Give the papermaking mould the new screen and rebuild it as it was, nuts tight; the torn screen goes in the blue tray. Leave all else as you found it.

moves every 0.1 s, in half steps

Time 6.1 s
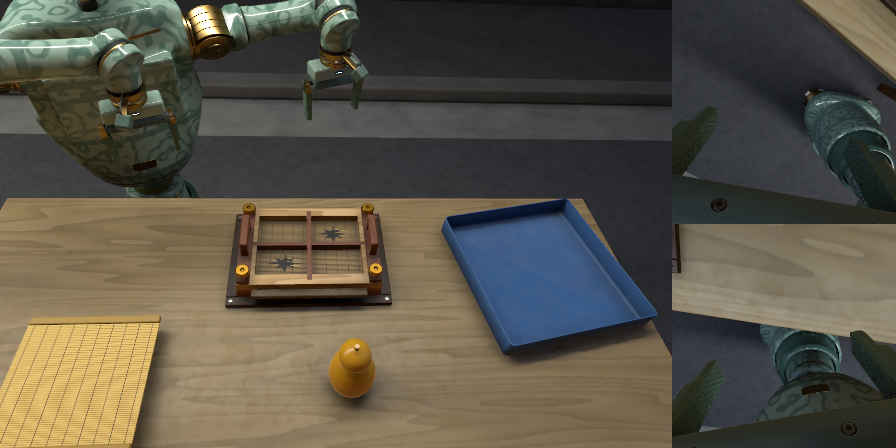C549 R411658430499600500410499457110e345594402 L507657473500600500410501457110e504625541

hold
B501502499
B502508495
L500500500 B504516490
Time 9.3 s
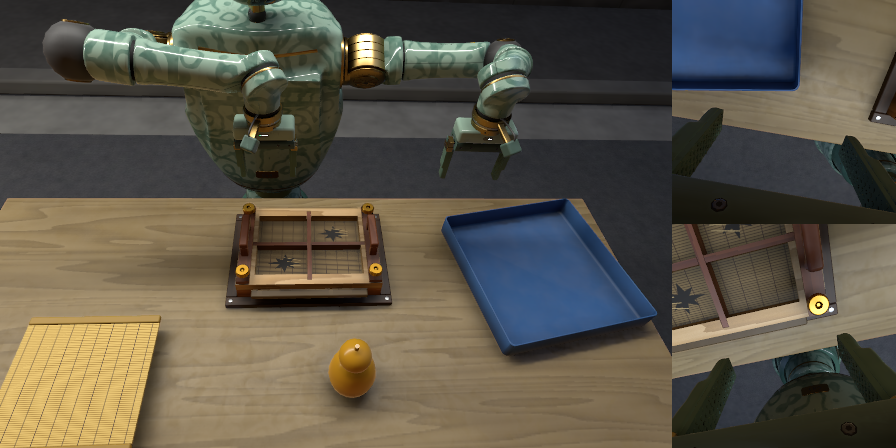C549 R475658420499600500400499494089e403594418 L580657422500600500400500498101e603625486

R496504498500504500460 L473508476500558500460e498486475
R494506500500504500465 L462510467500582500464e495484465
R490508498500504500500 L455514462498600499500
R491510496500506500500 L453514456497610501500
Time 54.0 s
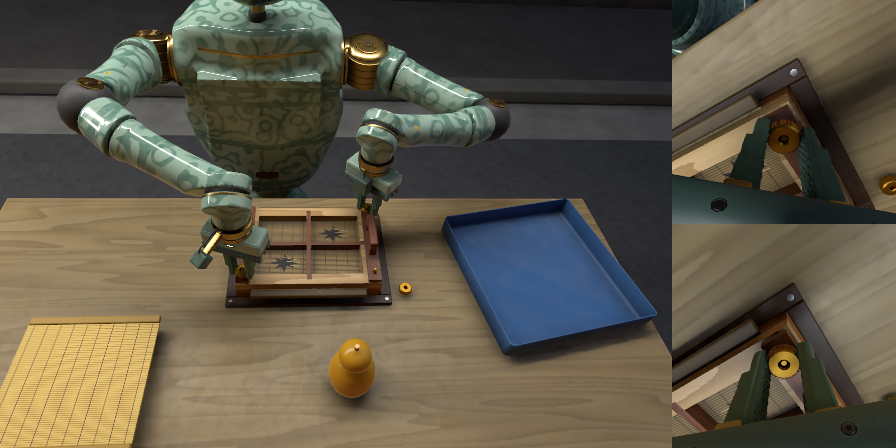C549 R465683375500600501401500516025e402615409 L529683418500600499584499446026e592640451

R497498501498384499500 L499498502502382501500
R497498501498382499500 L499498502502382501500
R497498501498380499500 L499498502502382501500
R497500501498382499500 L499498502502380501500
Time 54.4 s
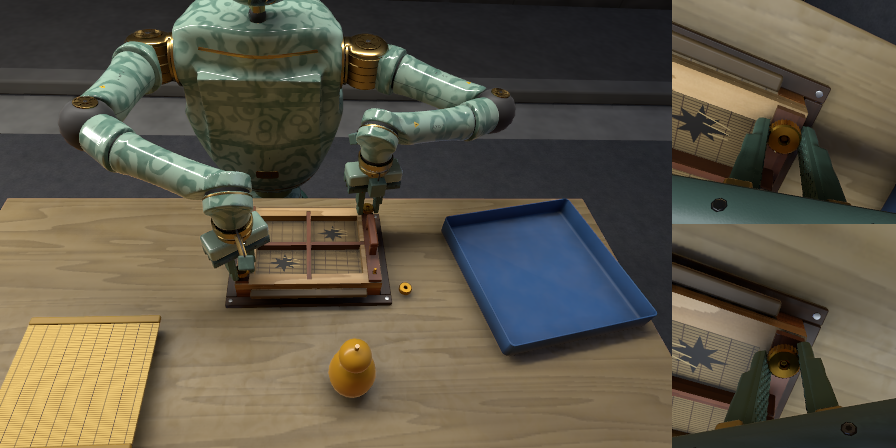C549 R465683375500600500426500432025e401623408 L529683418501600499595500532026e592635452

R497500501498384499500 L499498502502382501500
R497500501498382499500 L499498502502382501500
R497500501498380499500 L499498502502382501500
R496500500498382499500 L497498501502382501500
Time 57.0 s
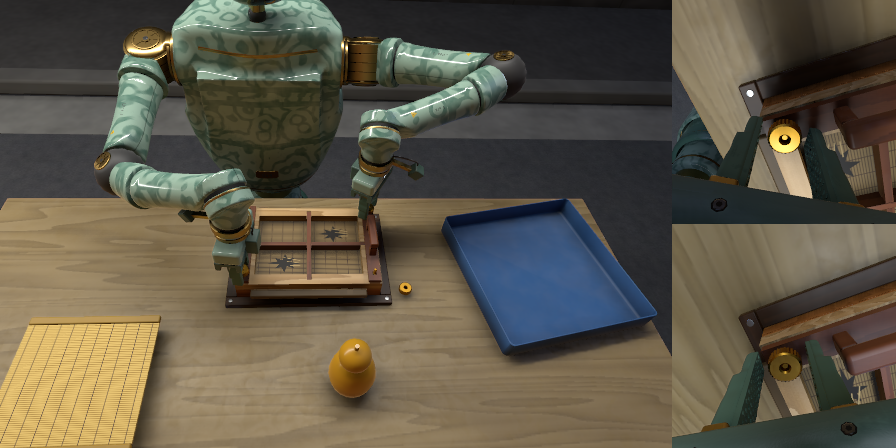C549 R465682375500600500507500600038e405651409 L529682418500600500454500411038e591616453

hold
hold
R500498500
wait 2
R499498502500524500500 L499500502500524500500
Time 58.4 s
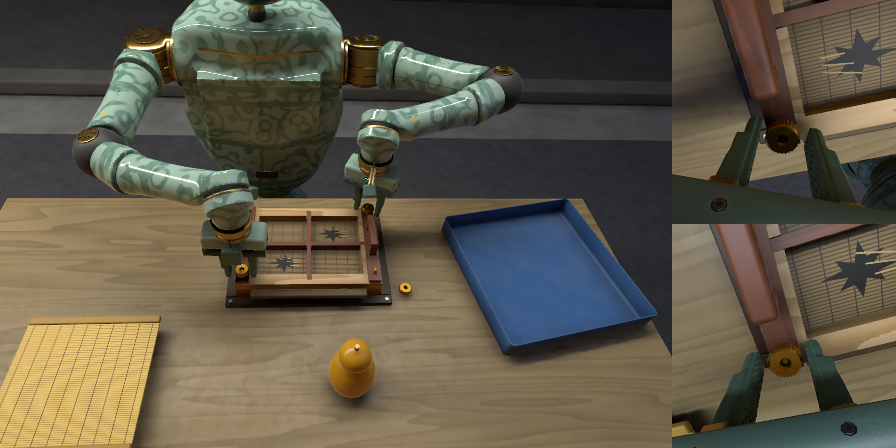C549 R465682374500600500600500501038e401637407 L529682418500600500408500539038e592623453

R499498502501618498500 L499500502500618500500
R499498502501618498500 L499498502500618500500
R500498500500618500500 L499498502500618500500
R502498501500618500500 L500500500500618500500
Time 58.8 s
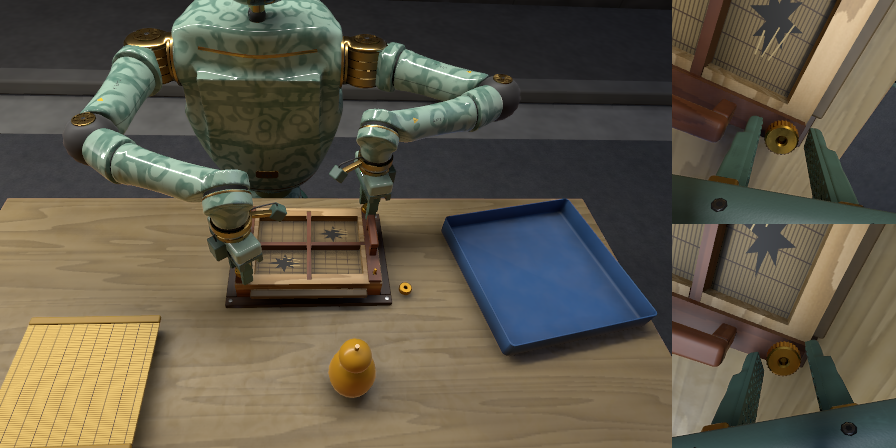C549 R465682374500600499562499422038e400630407 L529682418500600500474500596038e592628452

R501498503501618498500 L500500500499618502500
R499498502501618498500 L499500502499620502500
R500498500501618498500 L499498502498618499500
R502498501501618498500 L499498502498618499500
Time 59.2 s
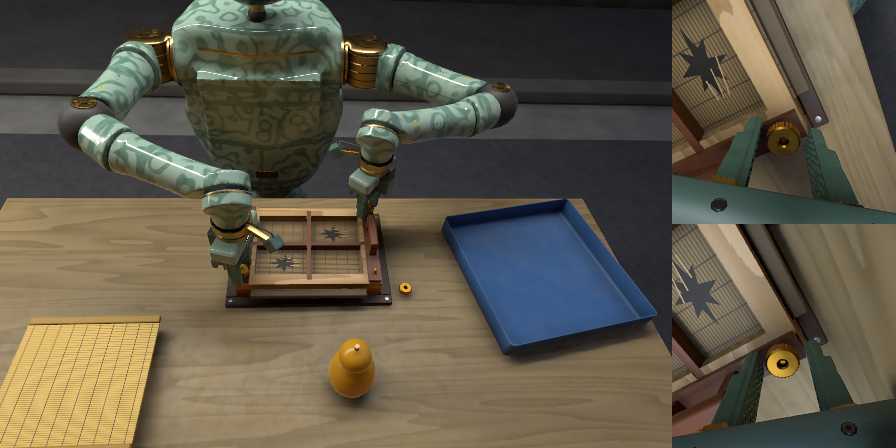C549 R465682374500600499467499406038e400622408 L529682418500600500568500574038e592632452

R499498502503616499500 L500500500499618502500
R499498502503618499500 L500500500499618502500
R502498501500618500500 L499500502500618500500
R502498501500618500500 L499500502498618499500
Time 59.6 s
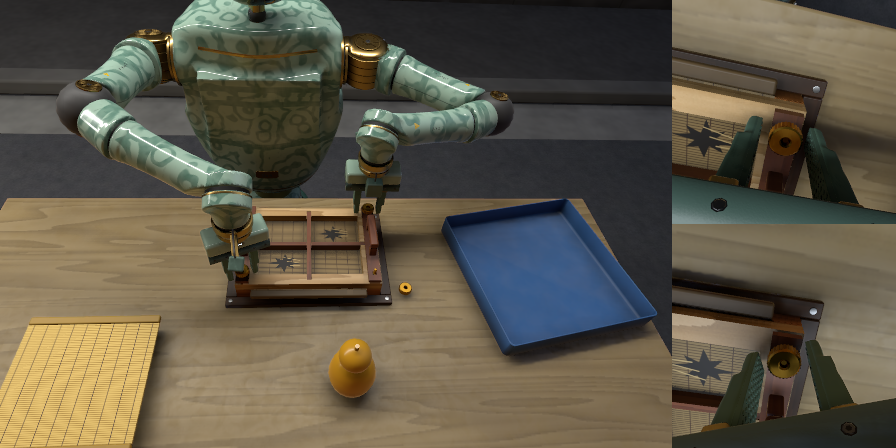C549 R465682374500600500405500467038e402615409 L529682418500600500600500492038e592637451

R499498502501616498500 L500500500497618501500
R499498502501616498500e517460511 L499498502499618502500
R499498502501618498500e511470509 L499498502500618500500
R500498500501618498500e503490503 L500500500500618500500
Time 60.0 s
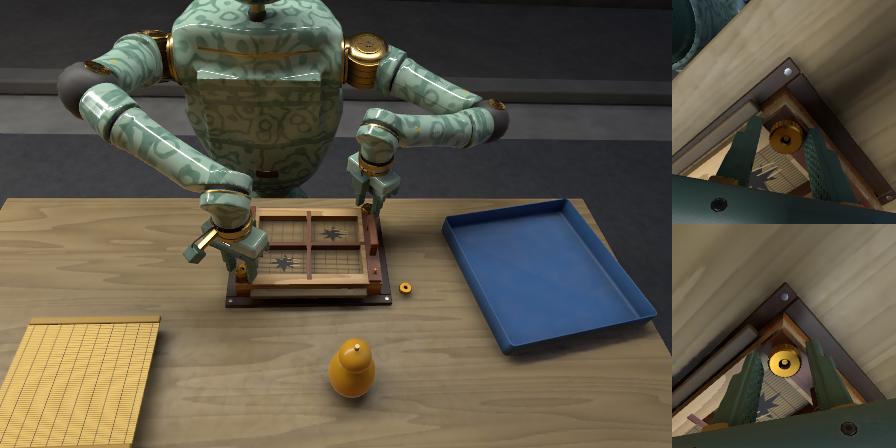C549 R465682374500600500415500553038e405607411 L529682418500600500556500417038e591642451

R499500502501614498500e504494502 L500500500500614500500
R499500502502592501500 L499500502499592502500
R502498501500568500474 L499498502499566502474
R501498503500536500500 L501500503498536499500
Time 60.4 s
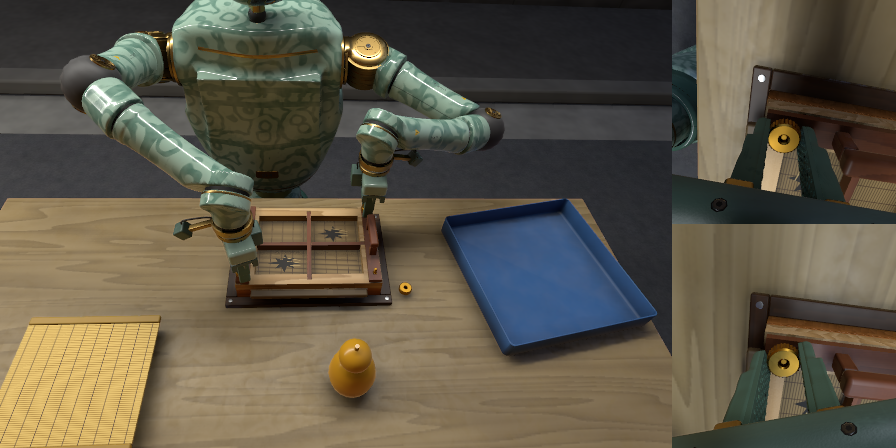C549 R465682375500600500463500593026e407605412 L529682418500600500497500400025e590647451

R499498502500510500500
hold
hold
hold
R500498500500476500500 L500500500500476500500
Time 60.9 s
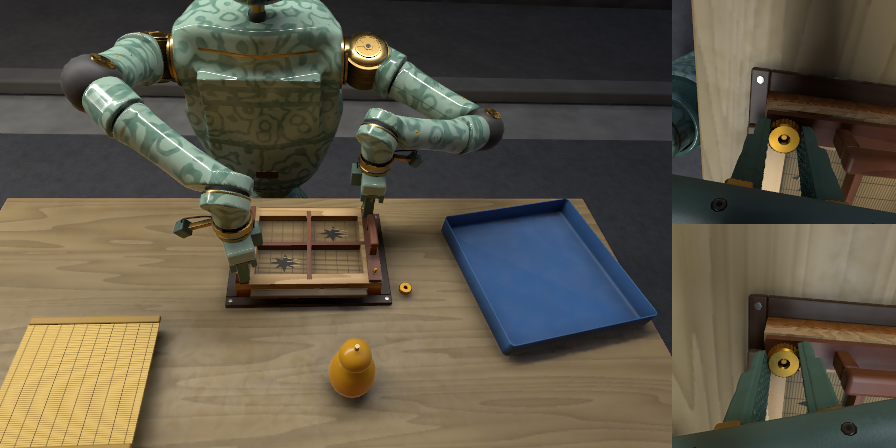C549 R465682375500600500464500593026e407605412 L529682418500600500496500400025e590647451

R500498500500446500500 L500500500500446500500
R500498500500416500500 L500500500501416498500
R499498502498394499500 L500500500501394498500
R499498502497384501500 L499500502501384498500
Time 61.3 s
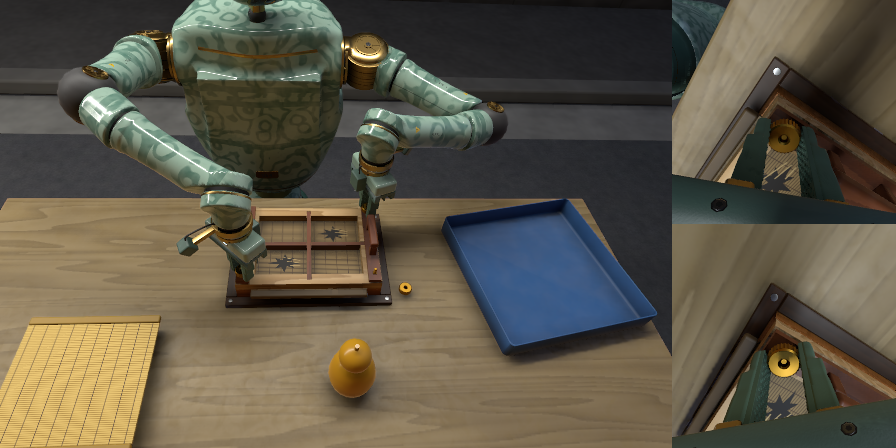C549 R465682375500600500418500557026e404610410 L529682418499600500553500415025e591643451

R500498500497384501500 L499500502501384498500
R500498500497384501500 L501500503503382499500
R500498500497382501500 L501500503503382499500
R500498500497382501500 L499500502503382499500
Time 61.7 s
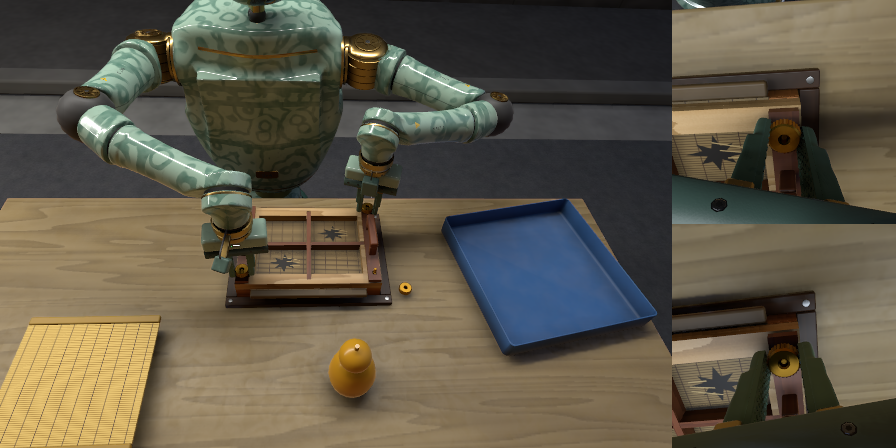C549 R465682375500600501404500472026e401619408 L529682418500600499599500487025e592637452

R500498500497382501500 L499500502504382500500
R500498500498382499500 L499500502504382500500
R500498500498380499500 L499500502504380500500
R500500500498382499500 L499500502504380502500
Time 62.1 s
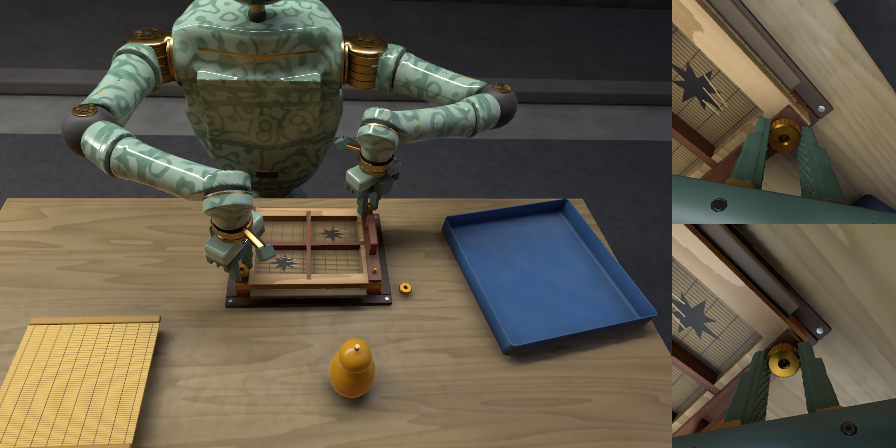C549 R465682375500600501463501407026e400627407 L529682418501600499571501570025e593632452

R500500500498382499500 L499498502504382502500
R500500500498382499500 L499498502504382502500
R500500500498382499500 L497498501504382502500
R500500500498382499500 L498498499503382503500
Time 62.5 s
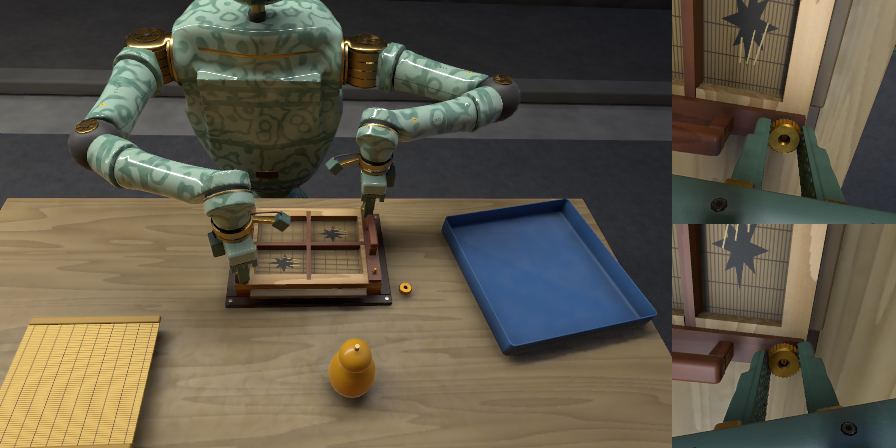C549 R465682375499600501549501413026e401634407 L529682418501600499490501599025e592628452

R499500502498382499500 L498498499503380503500
R499500502498382499500 L497498501501380503500
R499500502498380499500 L497498501501382503500
R499500502498382499500 L497498501501382503500
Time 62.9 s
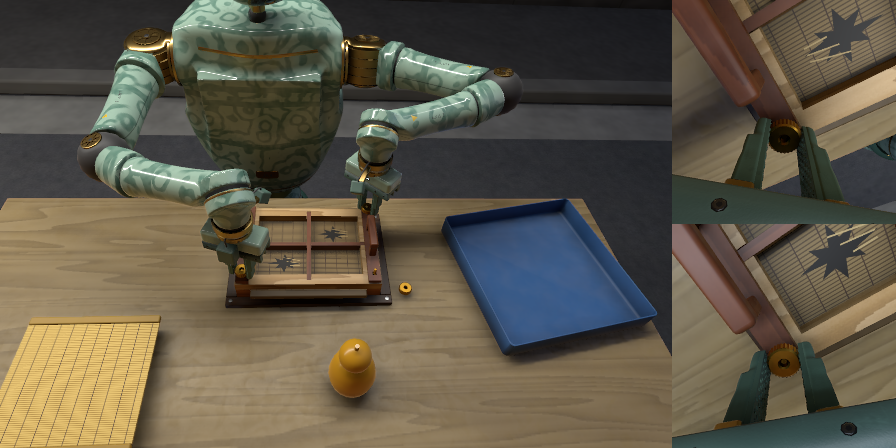C549 R465682374499600500597501474026e402641407 L529682418502600500422502563025e592623452

R499500502498384499500 L498498499501382503500
R499500502500382500500 L498498499499382502500
R499500502500382500500 L498498499499382502500
R499500502500382500500 L500498500499382502500
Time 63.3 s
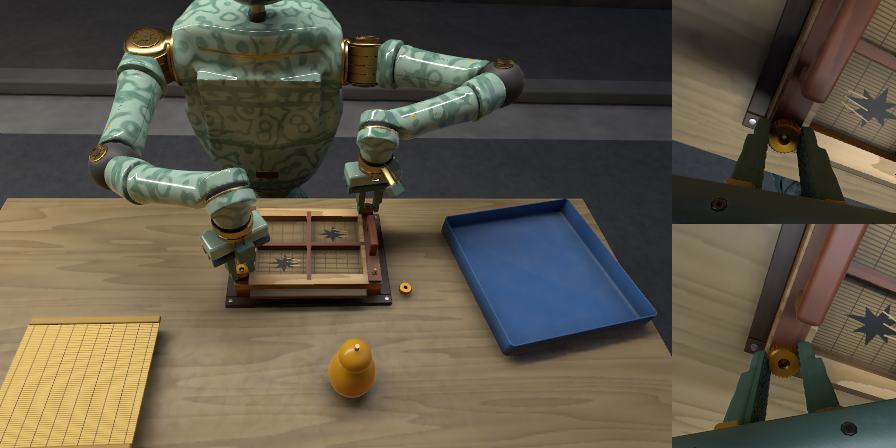C549 R466682374500600500581500559026e404647408 L529682418501600501402501478025e591619452

R499500502500386500500e504510502 L500498500499386502500
R499500502500408500500 L500498500497408501500
R499500502500434500512 L500498500498434499514
R499500502500464500500 L500498500498464499500
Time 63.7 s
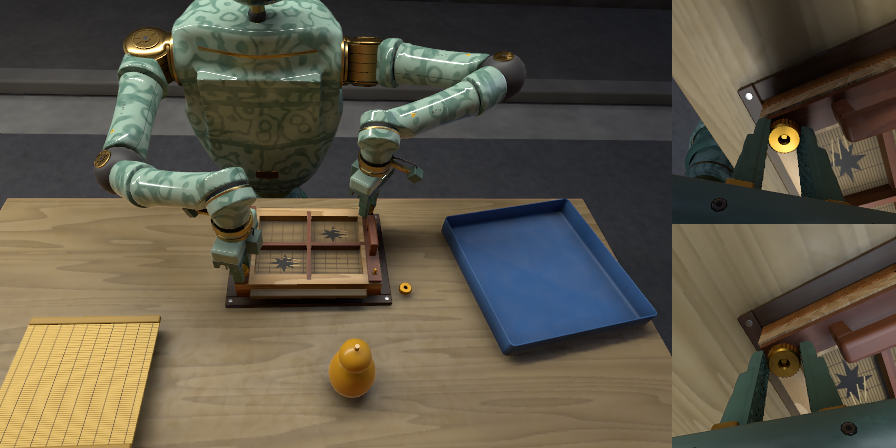C549 R465682375500600500512500599038e405650409 L529682418500600501449501414025e591616453

R499500502500488500500
L500500500
L500500500500500500500
hold
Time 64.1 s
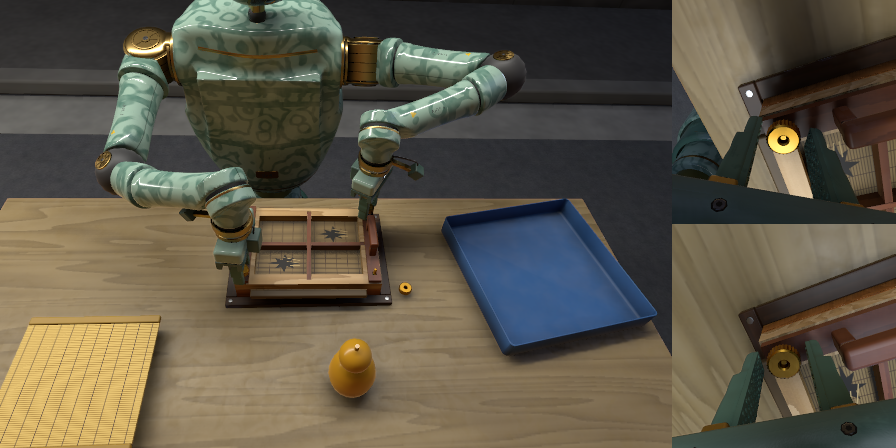C549 R465682375500600500507500600038e406651409 L529682418500600500454501411039e591615453

hold
R500500500500526500500 L499498502499526502500
R500500500500554500500 L499498502499554502500
R500498500500582500500 L499500502500584500500
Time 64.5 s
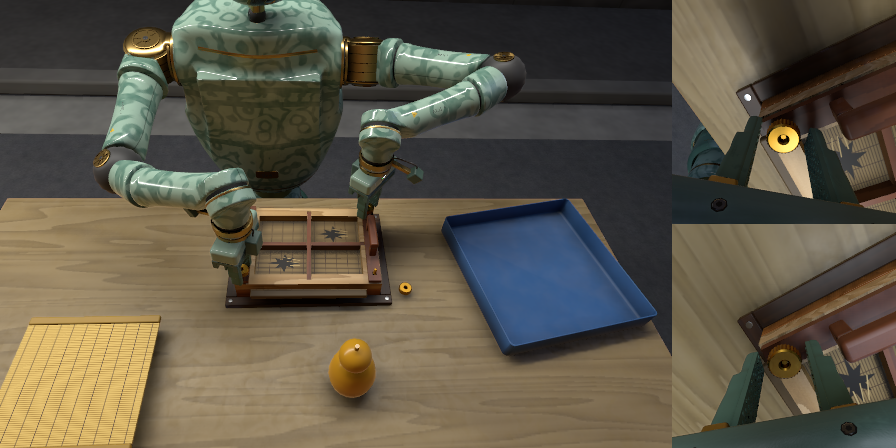C549 R466682374500600500527500596038e405649408 L529682418500600500437500422039e591617453

R499498502501606498500 L499500502498606499500
R499498502501616498500 L500500500498616499500
R499498502500618500500 L500500500500618500500
R500498500500618500500 L500498500500618500500
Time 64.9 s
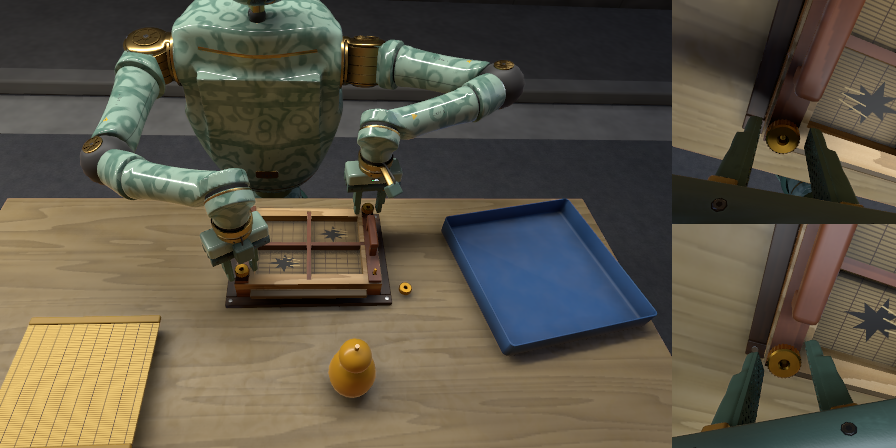C549 R465682375500600500590500544038e402641407 L529682418500600500400500495039e592621453

R500498500501620498500 L499498502500620500500
R499498502501620498500 L499500502500620500500
R499498502500616500500 L499500502500616500500
R500498500500616500500 L499500502499618502500
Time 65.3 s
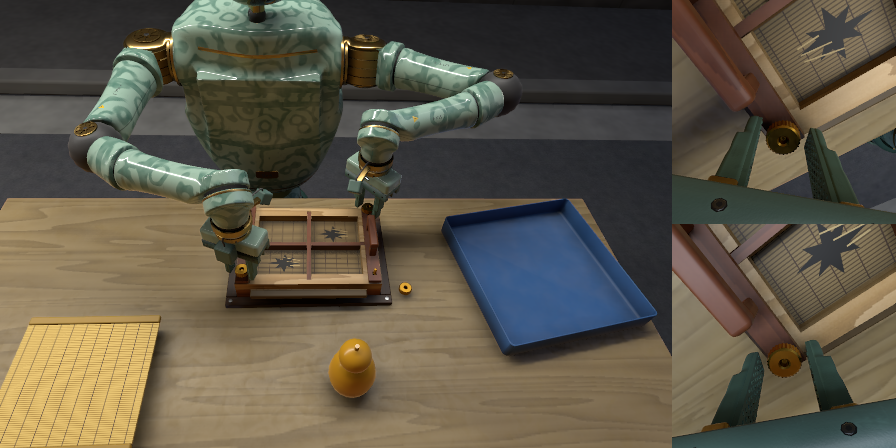C549 R465682375500600500590500457038e400633407 L529682418500600500434500575039e592626452

R500498500500618500500 L499500502499618502500
R499498502501618498500 L499498502498618499500
R499498502501618498500 L500498500498618499500
R499498502500616500500 L500500500500618500500
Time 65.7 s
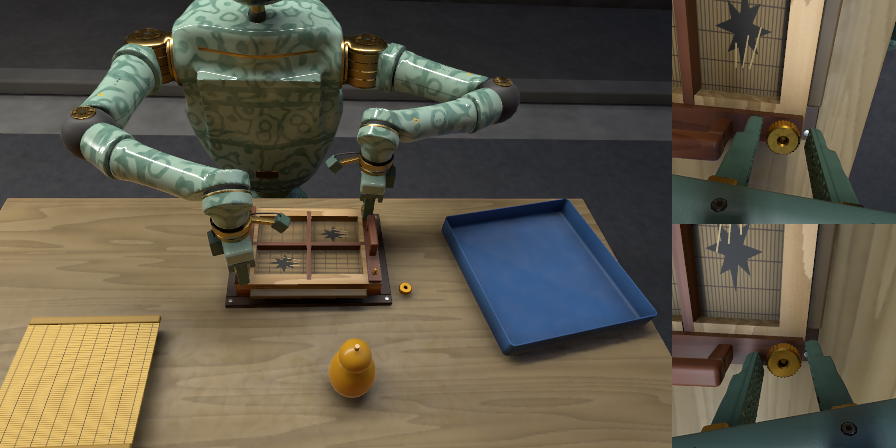C549 R465682375500600500533500406038e400626407 L529682418500600500507500600039e592630452

R502498501500618500500 L499500502499618502500
R502498501501618498500 L499498502499618502500
R499498502501618498500 L499498502498618499500
R499498502503618499500 L499500502498618499500
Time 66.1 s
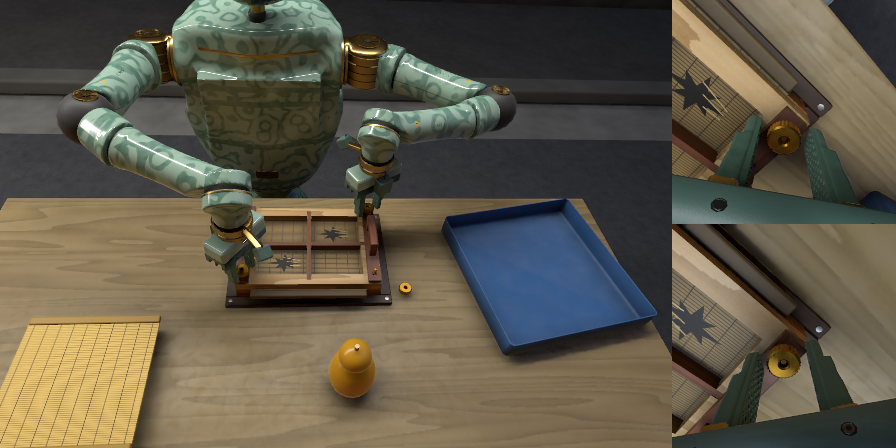C549 R465682374500600499437500422038e401618408 L529682418500600500588500547039e592635452

R501498503503616499500 L499500502499618502500
R502498501500618500500 L500500500499618502500
R500498500500620500500 L500500500497618501500
R499498502501616498500 L499500502498618499500
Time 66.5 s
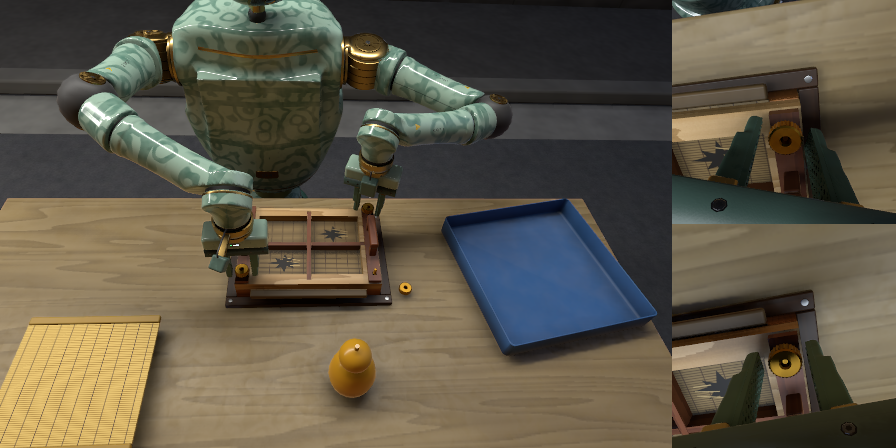C549 R465682374500600500400500500038e404611410 L529682418500600500592500460039e592640451

R499498502501618498500 L499498502500618500500
R497498501500618500500e504484506 L499498502500618500500
R500498500500612500500 L499500502499614502500
R500500500501592498500 L500500500499592502500
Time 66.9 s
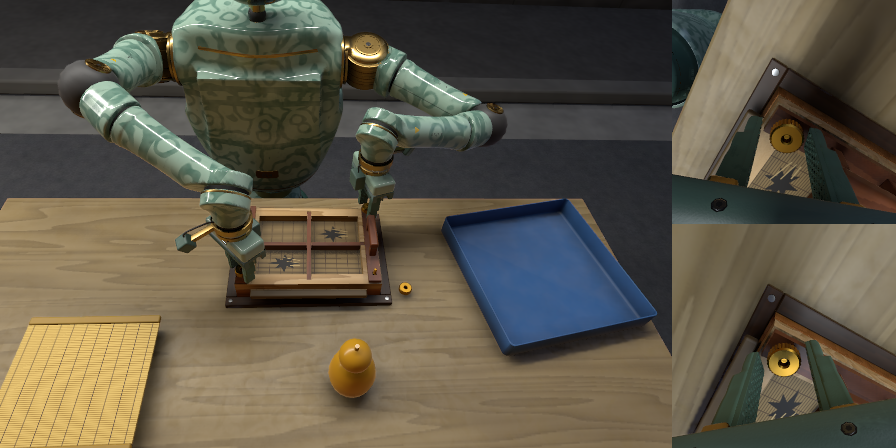C549 R465682374500600500437500577038e406606412 L529682418500600500527500404039e591645451

R500498500501568498474 L502500501498566499474
R499498502500536500500 L499500502498536499500
hold
hold
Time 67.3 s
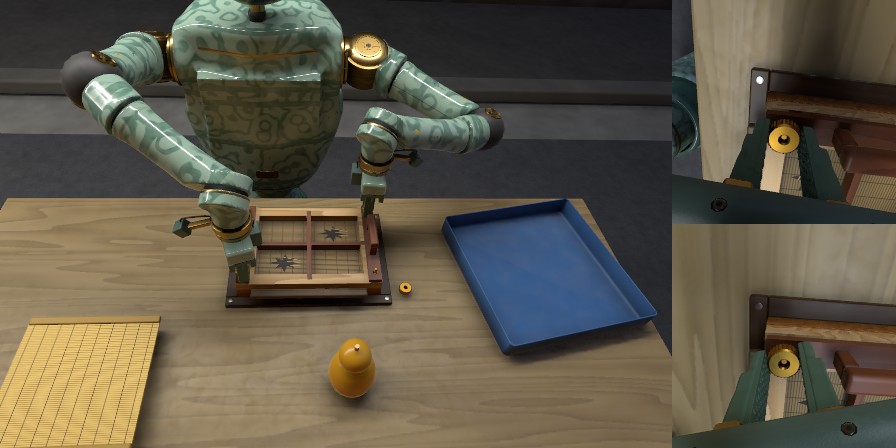C549 R465682374500600500465500594026e407604413 L529682418500600500495500400026e590647451

hold
hold
R499500502500474500500 L499500502500474500500
R499500502499446502500 L499500502500446500500
R499500502499418502500 L499500502500416500500
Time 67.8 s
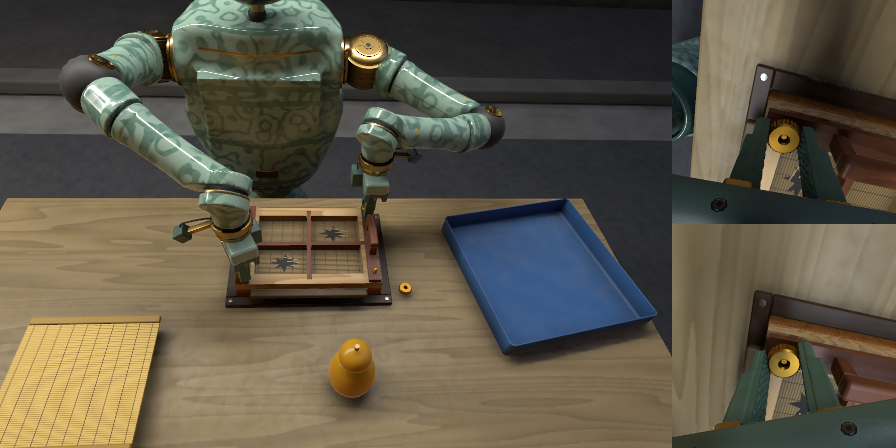C549 R465682374500600500447500585026e406606412 L529682418500600500515500401026e591646451

R499500502497394501500 L499500502501392498500
R499500502497382501500 L500500500503384499500
R500500500497380501500 L500500500503382499500
R502500501497382501500 L499500502503382499500
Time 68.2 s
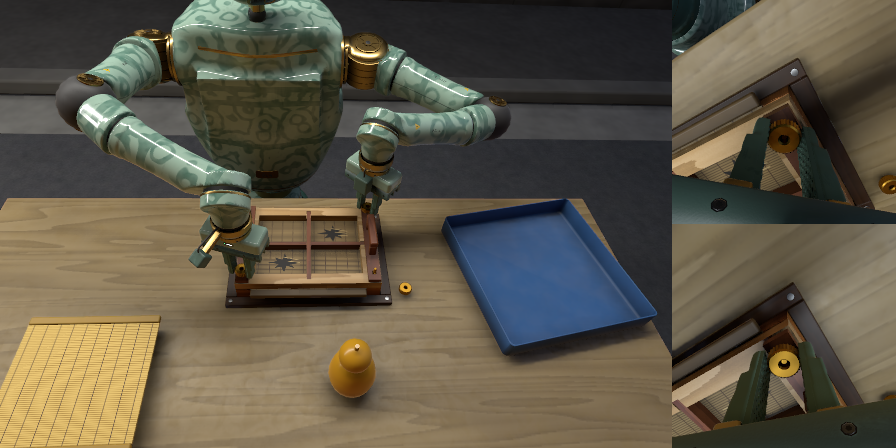C549 R465682375500600501404500527026e403614409 L529682418500600499578500437026e592640452

R500500500497382501500 L499498502502382501500
R500500500497382501500 L499498502502382501500
R500500500498382499500 L499498502504382502500
R500500500498380499500 L499498502504382502500
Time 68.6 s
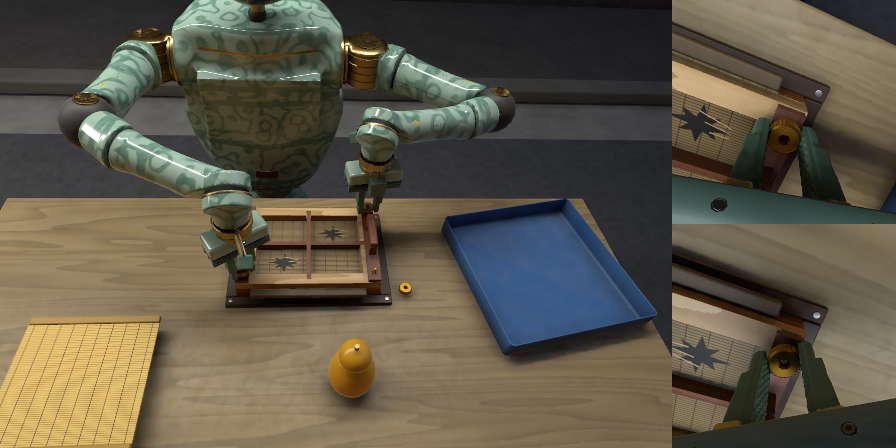C549 R465682375500600501426501433026e401622408 L529682418500600499595500532026e592634452

R500500500498380499500 L498498499504380502500
R498500499498384499500 L498498499502382501500
R498500499498384499500 L497498501501382503500
R498500499498382499500 L497498501501382503500
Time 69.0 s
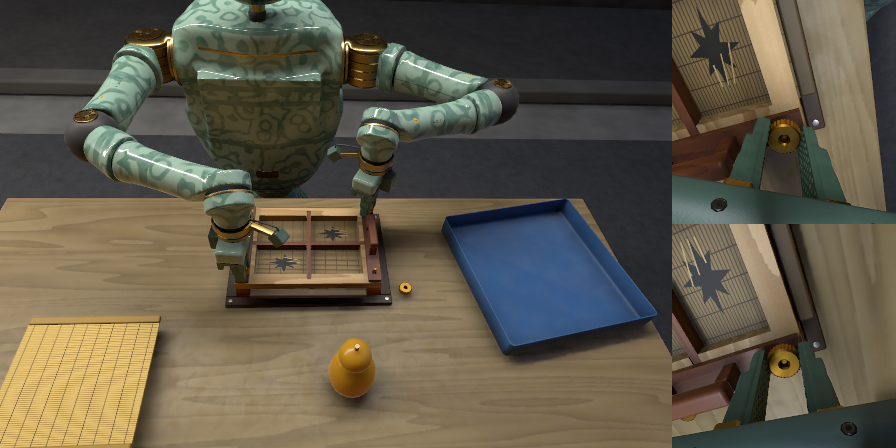C549 R466682375499600501506501400026e401629407 L529682418501600499534501594026e592630452

R498500499498380499500 L498498499501382503500
R498500499498382499500 L498498499501380503500
R498500499499382497500 L498498499501380503500
R498500499499380497500 L498498499501382503500
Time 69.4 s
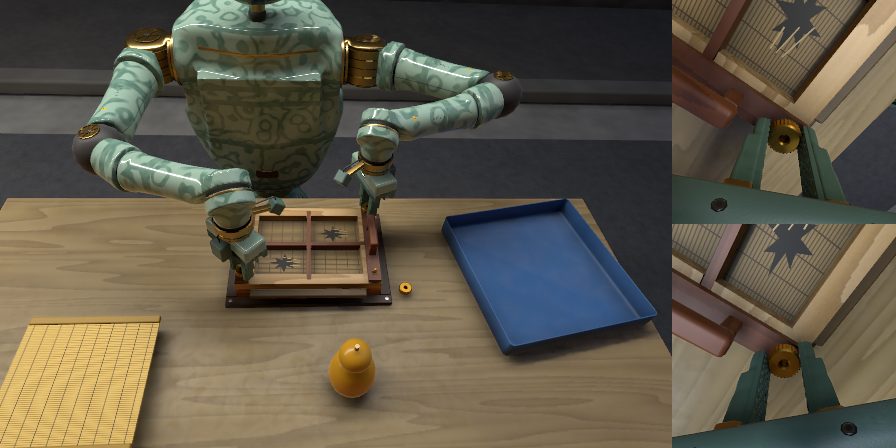C549 R466682375499600500582501443026e401636407 L529682418501600500447501585026e592625452

R498500499499382497500 L498498499499382502500
R500500500499382497500 L497498501499380502500
R500500500501382498500 L500498500499382502500
R499500502501382498500 L500498500500384500500
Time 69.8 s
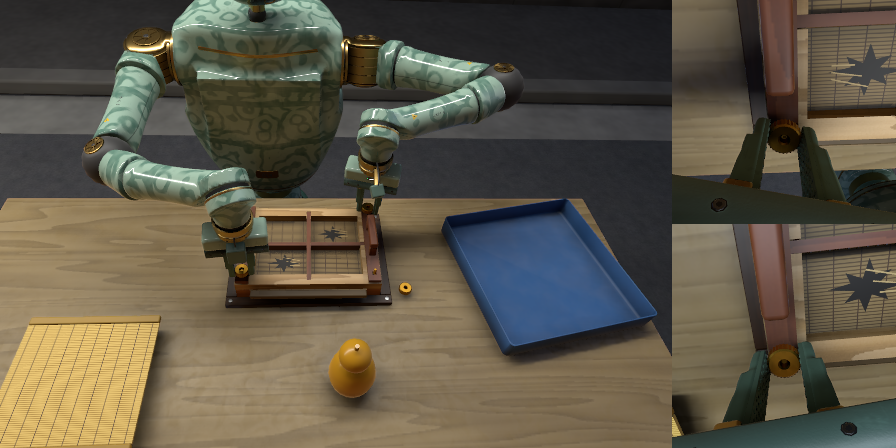C549 R465681375499600500598501518026e403643408 L529682418501600500402501522026e592621453

R499502502501384498500 L500498500500382500500
R499502502500382500500e507524503 L500498500500380500500
R499502502500386500500e504512502 L500498500500386500500
R501502503500406500500 L500498500500408500500
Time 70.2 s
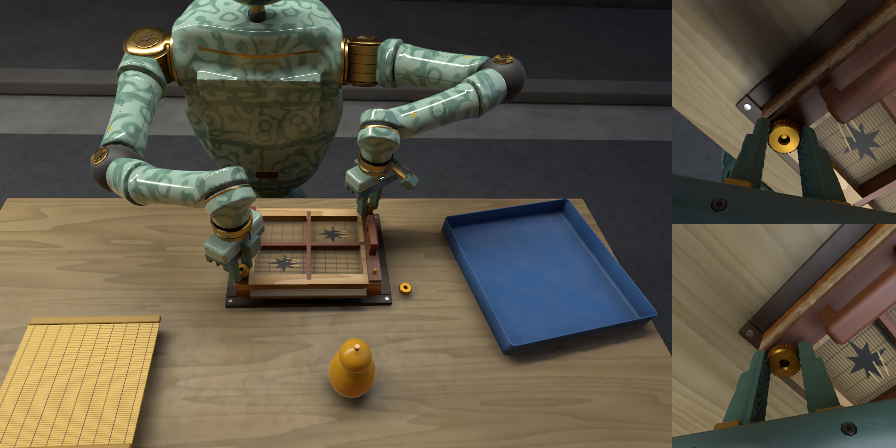C549 R465681374500600499548501588026e405648408 L529682418501600500421501438026e591617453

R501502503500432500512 L500498500500432500512
R501502503500464500500 L500498500500464500500
R501500503500488500500
hold
